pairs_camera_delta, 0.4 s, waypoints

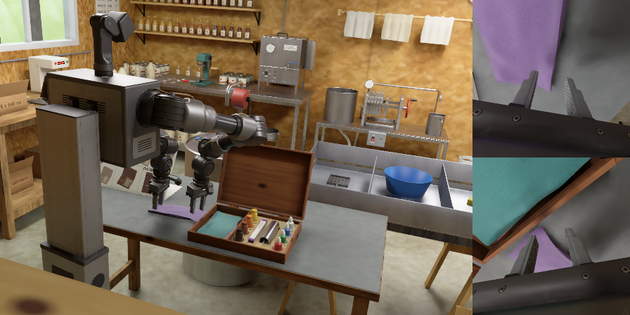R -169 222 1917, -15 91 39, -71 17 -68, 42. L -355 212 2010, -14 91 38, -35 32 -88, 41. Base. Camera 924, 6 -94 -32

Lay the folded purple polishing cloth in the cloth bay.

R: position x=-11 y=+0 z=+28 rotation rx=+3.3 ry=-14.6 rz=-3.5 grip=-3 | L: position x=+0 y=+2 z=+1 | base forward=+0 left=+0 turn_left=+0.0
